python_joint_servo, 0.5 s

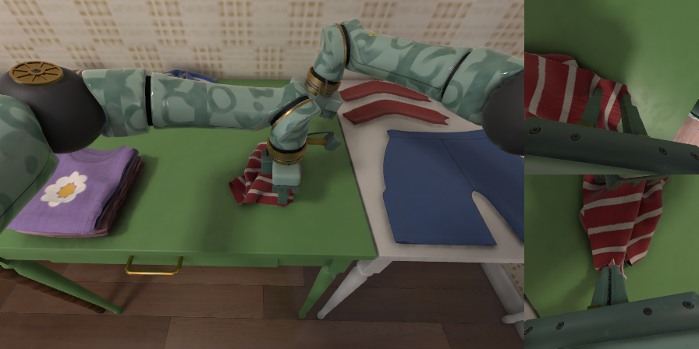R joints 104 15 -99 53 -95 86 -171, 657 -79 860, 0 31 -95, 0 95 31, 2. L joints 104 2 -105 79 -113 90 -42, 510 -45 814, 0 -1 -100, -100 4 0, 28. Torso joints 218. Base. Head 0 50. Camera 197 0 1247, 64 0 -77, 0 -100 0
right.servo_j([1.809, 0.264, -1.724, 0.929, -1.657, 1.505, -2.977])
right.gripper.move(0.002)
left.servo_j([1.818, 0.031, -1.824, 1.380, -1.971, 1.567, -0.734])
left.gripper.move(0.028)
torso.move(0.218)
base.move(0.000, 0.000, 0.000)
head.move(0.001, 0.873)

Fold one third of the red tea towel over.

right.servo_j([1.809, 0.268, -1.723, 0.926, -1.655, 1.507, -2.985])
right.gripper.move(0.000)
left.servo_j([1.817, 0.031, -1.825, 1.380, -1.972, 1.566, -0.732])
